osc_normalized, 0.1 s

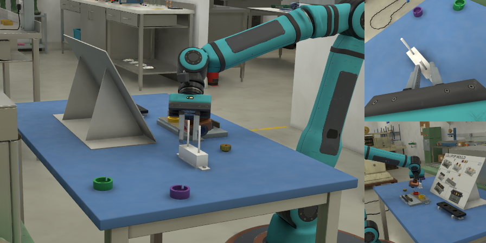R 499 130 55, 29 62 -73, 91 -42 0, 24. Camera 1091 1527 476, -37 -90 -24, -93 37 3

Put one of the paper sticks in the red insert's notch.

[0.000, 0.000, 0.000, 0.000, 0.004, 0.001, 1.00]
